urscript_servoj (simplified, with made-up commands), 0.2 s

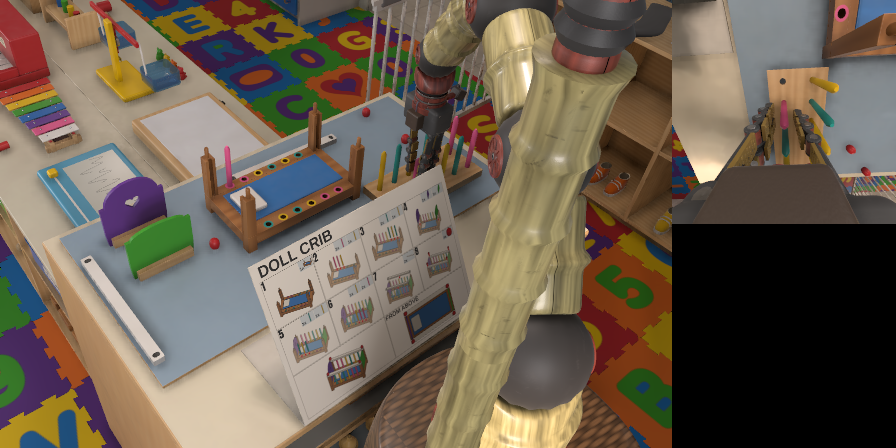R joints 30 38 23 73 0 45 -126, 625 -341 109, 1 0 -100, 100 10 1, 30. Torso joints 231. Base. Camera -199 460 1037, 58 -42 -70, -54 -84 5
servoj([0.5238, 0.6600, 0.4087, 1.2776, 0.0032, 0.7832, -2.1928])
rq_move(197)
set_torso([0.231])
set_base([0.000, 0.000, 0.0000])

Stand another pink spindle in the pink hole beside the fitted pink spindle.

servoj([0.5233, 0.6604, 0.4112, 1.2788, 0.0027, 0.7760, -2.1916])
set_base([0.000, 0.000, 0.0001])
